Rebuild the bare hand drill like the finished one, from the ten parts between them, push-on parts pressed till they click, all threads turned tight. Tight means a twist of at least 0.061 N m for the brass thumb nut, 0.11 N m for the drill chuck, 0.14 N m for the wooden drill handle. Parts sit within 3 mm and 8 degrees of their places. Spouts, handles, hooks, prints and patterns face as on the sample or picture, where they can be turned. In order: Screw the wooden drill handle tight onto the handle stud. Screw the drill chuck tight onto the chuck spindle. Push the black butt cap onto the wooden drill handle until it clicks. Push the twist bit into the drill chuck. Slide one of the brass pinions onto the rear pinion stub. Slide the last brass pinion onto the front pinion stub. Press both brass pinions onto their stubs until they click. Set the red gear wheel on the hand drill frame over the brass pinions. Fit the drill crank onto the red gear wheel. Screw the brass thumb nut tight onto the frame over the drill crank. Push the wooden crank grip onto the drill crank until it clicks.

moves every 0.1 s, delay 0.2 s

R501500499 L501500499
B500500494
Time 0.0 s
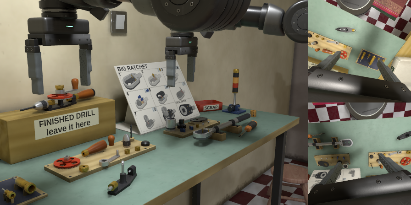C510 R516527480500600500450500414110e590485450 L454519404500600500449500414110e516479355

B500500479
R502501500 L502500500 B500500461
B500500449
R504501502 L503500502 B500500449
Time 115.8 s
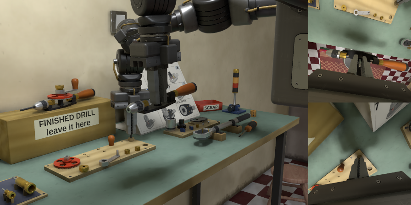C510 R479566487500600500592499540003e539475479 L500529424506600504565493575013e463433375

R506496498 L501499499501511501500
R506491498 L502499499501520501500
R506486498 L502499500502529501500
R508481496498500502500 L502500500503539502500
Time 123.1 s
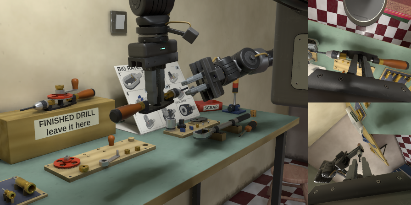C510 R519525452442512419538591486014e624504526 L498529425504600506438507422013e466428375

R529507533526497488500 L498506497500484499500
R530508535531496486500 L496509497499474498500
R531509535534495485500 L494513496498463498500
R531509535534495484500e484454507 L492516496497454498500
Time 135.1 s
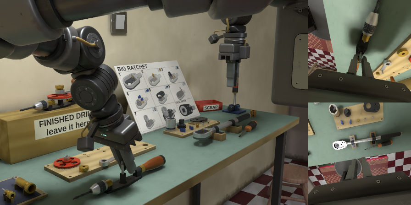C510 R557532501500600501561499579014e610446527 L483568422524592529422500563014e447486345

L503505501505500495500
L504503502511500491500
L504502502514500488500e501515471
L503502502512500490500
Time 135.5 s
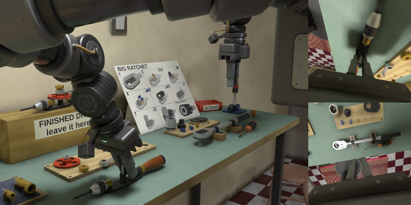C510 R557532501500600501561499579014e610446527 L484571423530589535423501563014e448490341

L502501502507500494500
L502500502503500498500
hold
hold
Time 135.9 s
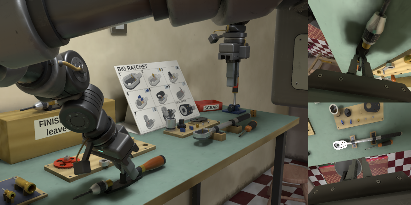C510 R557532501500600501561499579014e610446527 L484571424538581545423501563014e448493333

hold
L501500499500500500510
L501500499500500500508
hold
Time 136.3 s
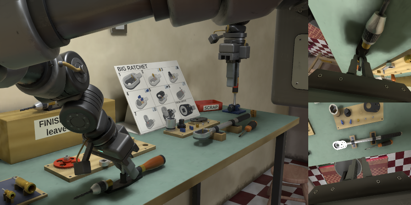C510 R557532501500600501561499579014e610446527 L485571424538581545423501563014e448493333

hold
R500500498500500500511
R495502496500499502500e492499499 L501499499
R487505492500497505500e487497497 L501495499
R477509487501495508500e482501498 L501487499
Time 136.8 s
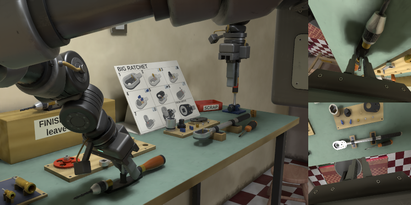C510 R556532501500600501561500579014e610445527 L485571424538581545423501563022e448493333

R466512481502492512500e476509499 L500478498
R453516475503489516500 L497469493497500502500
R443519471504487520500 L493463486494500505500
R438521468505486522500 L484459473489500510500
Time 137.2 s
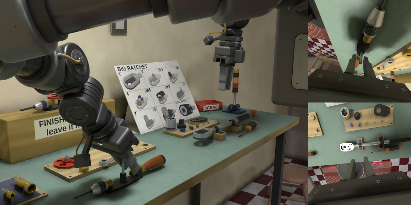C510 R546535496487599501554506584025e602447525 L484565423537581545423501563022e447488332

R436520468505487523500 L476457461485500514500
R439519469506487521500 L470458452481500516500
R441518469507488521500 L468461448479500518500e501444507
R441518469509488522500 L469465449479500518500e505437510
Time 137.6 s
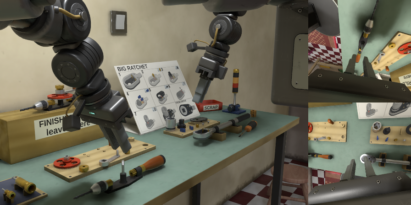C510 R522543483460592502535514593025e587459523 L477548412525591532422500563022e446471330

R439518469510489522500 L472468454481500516500e509436511
R439519469510489522500 L480476466485500512500e510449513
R441518469510490521500 L488484478490500507500e508466512
R451520474510492519500 L495494489495500503500e504484510
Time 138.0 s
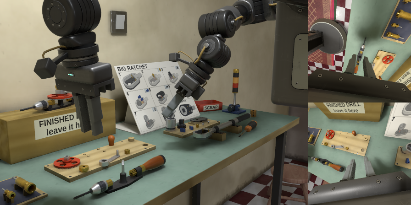C510 R498550471436577502515510598025e575477518 L466535393505600506422500563022e449448331

R461522480508494515500 L498498495
R475522487506496510500
R487518493503498507500
R495514497502499504500
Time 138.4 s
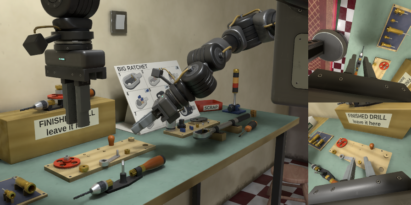C510 R480559461420560502504501600025e570494511 L464532389501600500422500563022e450443331

R499510499
R501505499
hold
hold
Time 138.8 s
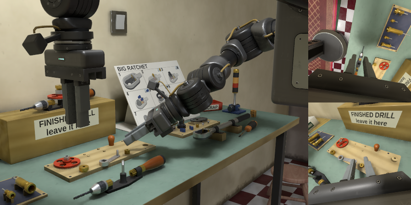C510 R478563459418557502502499600025e570498510 L464532389501600500422501563022e450443331

hold
hold
R500504500
R500508500499500500500
R500513500
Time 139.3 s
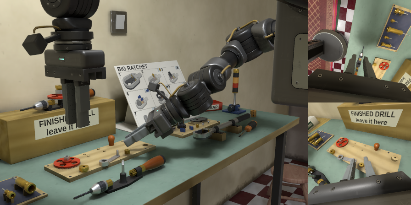C510 R478564460418557502502499600025e570499510 L464532389501600500422501563022e450443332

R501515500
R501513500
R501509500500501500500
R501504499
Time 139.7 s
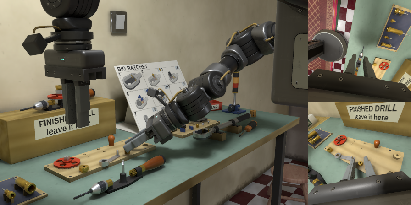C510 R478569460418557502502500600025e571502509 L464532389501600500422501563022e450443332

hold
hold
R501501499500500500484
hold
R501500499
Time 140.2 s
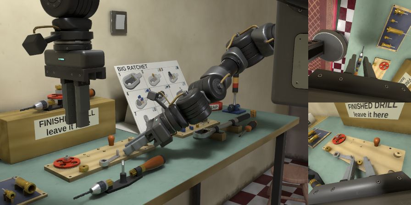C510 R478570460418557502503500600025e571503509 L464532389501600500422501563022e450443332

hold
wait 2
R501499500
R501496500
R501490499
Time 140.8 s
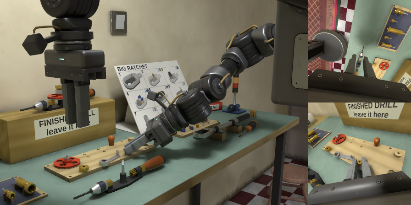C510 R478570460418557502503500600014e571502509 L464532389501600500422501563022e450443332

R501483499
R501474498
R500467498498501499500e496478505
R500467493491504498500e494479503
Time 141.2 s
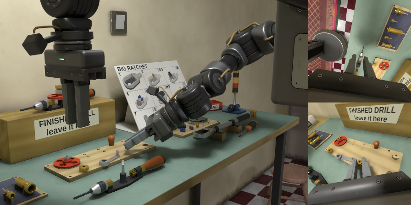C510 R478564460418557502503500600014e571499510 L464532389501600500422501563022e450443332

R500471488484507496500
R500480481474512494500
R499489475466517492500
R499498471461522489500
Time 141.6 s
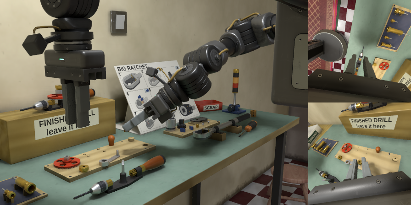C510 R477552456421561498513520597014e569492511 L464532389501600500422501563022e450443331

R500501469459524487500e485511485
R500502469459526485500e484510484
R500502468460527483500
R500502468461528482500
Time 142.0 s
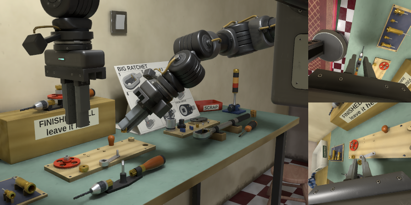C510 R477551445430570486547560566014e564496506 L464532389501600500422501563022e450443331

R500502468462529480500
R500502468464530479500
R500501468466530477500
R501501469468531476500
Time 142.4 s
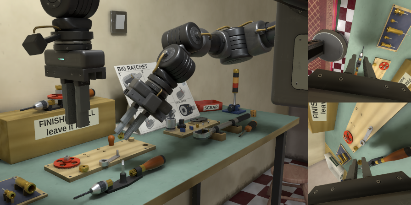C510 R477552432443578473579561508014e558501498 L464532389501600500422501563022e450443331

R501502469470531474500
R501506472474529475500
R501511475478525478500
R501518481484519483500
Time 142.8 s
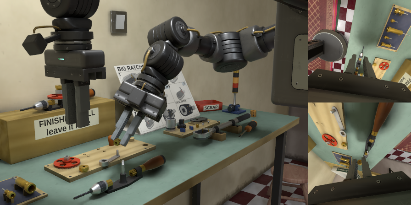C510 R477553421458582461586523455014e551505487 L464532389501600500422501563022e450443331

R501522487490513489500
R501523494495507495500
R502522498498503498500
R502516500
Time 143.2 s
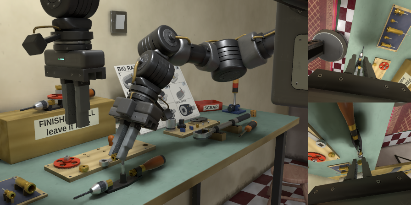C510 R477561415464582456577500437014e550512482 L464532389501600500422501563022e450443331

R502510500
hold
hold
R501500499
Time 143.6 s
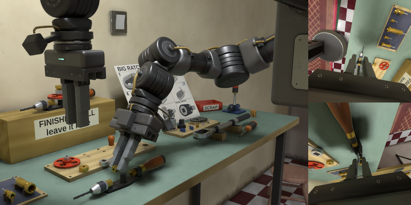C510 R477565415464582456577499436014e552514481 L464532389501600500422501563022e450443331

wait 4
R501503499505500495500
R501505498511500490500e475473481
R501507498514500488500e469465475
R502509499513500490500e473467476
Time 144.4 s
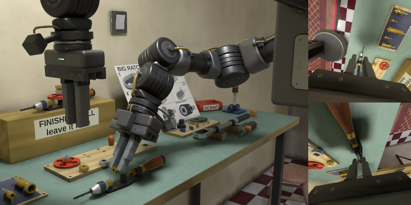C510 R477566415467585459577499436014e548510478 L464532389501600500422501563022e450443331

R502511500508500493500
R502511500
R502509499498500502500
R500505498495500505500
